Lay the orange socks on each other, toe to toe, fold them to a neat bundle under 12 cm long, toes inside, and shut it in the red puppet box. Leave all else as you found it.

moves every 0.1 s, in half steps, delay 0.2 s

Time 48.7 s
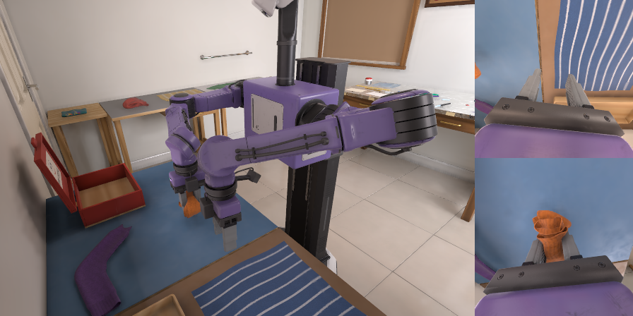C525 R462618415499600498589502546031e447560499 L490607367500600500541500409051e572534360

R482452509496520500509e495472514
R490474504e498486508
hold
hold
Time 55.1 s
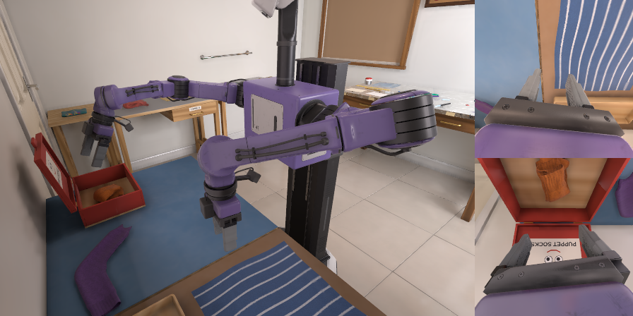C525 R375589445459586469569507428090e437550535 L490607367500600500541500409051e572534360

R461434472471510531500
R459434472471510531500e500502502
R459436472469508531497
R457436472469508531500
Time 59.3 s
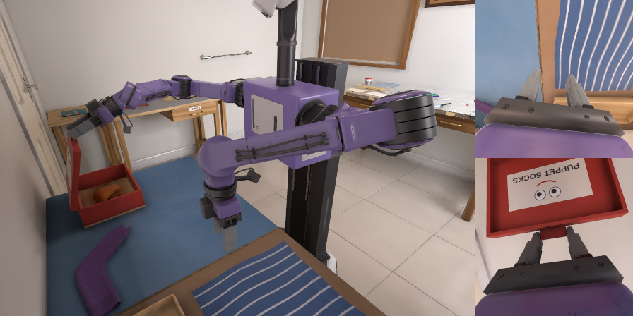C525 R371565442423538448556500417050e438552551 L490607367500600500541500409051e572534360

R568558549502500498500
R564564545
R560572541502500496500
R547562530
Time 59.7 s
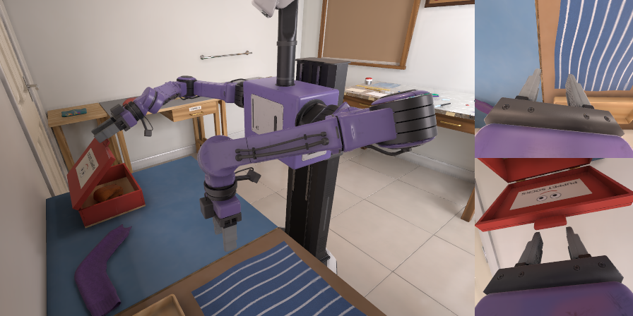C525 R384573452424539448556500417047e441555563 L490607367500600500541500409051e572534360

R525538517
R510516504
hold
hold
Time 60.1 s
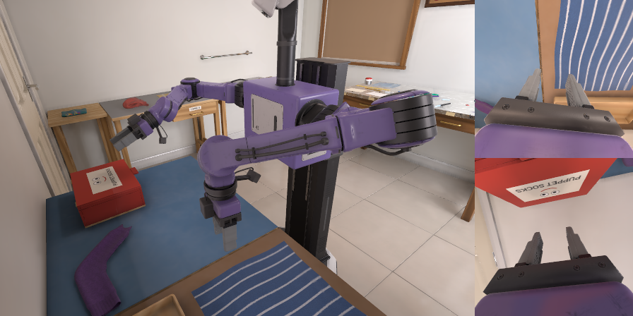C525 R393583458424541449556500417047e444558569 L490607367500600500541500409051e572534360

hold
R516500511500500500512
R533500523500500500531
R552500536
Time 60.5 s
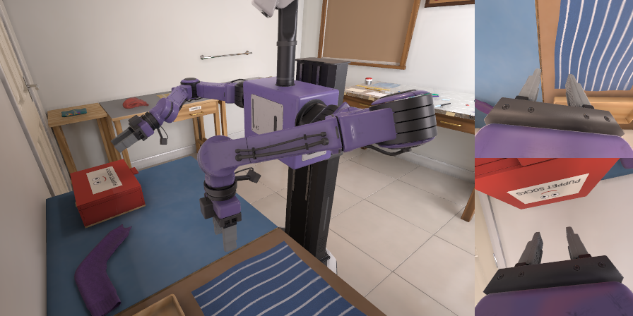C525 R393584457425541449556500417047e444559569 L490607367500600500541500409051e572534360

R562498543500500500511
R562498541
R553500534
R533500521
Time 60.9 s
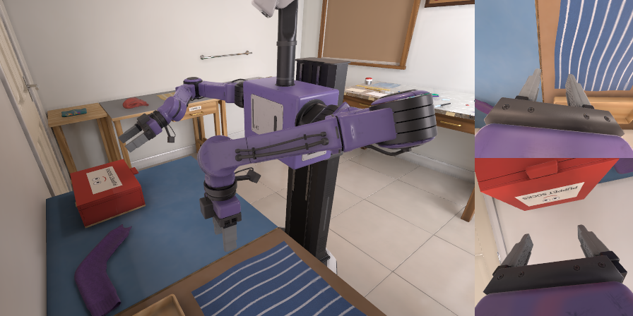C525 R400584463425541449556500417089e447559575 L490607367500600500541500409051e572534360

hold
hold
hold
hold
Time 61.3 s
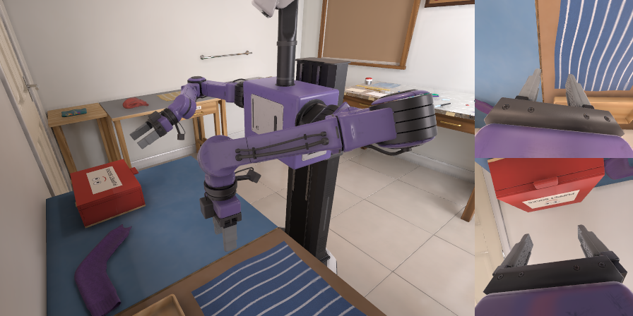C525 R408583467425541448556500417089e450559580 L490607367500600500541500409051e572534360

hold
hold
hold
hold
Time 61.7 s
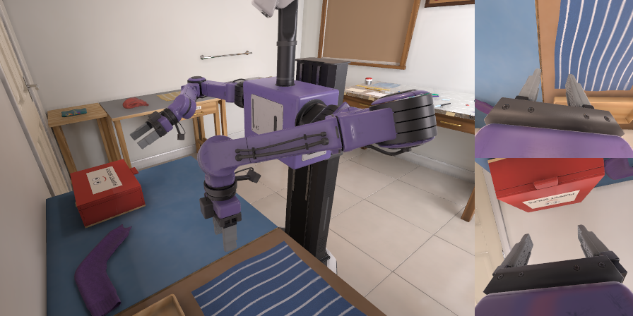C525 R407584467425541449556500417089e450559580 L490607367500600500541500409051e572534360

hold
hold
hold
hold
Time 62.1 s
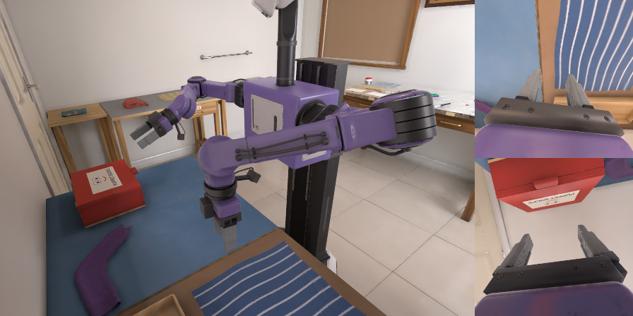C525 R407584467425541449556500417089e450559580 L490607367500600500541500409051e572534360

done
